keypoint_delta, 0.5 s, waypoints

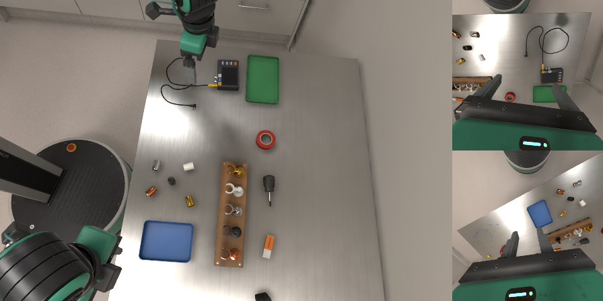R -176 534 -32, 0 100 0, 34 0 94, 40. L -33 580 444, 0 100 0, 26 0 97, 110. Camera 820, 6 94 33, 100 -6 0

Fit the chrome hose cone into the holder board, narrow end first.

R510577655474499517527500478 L500500501501501500501501500
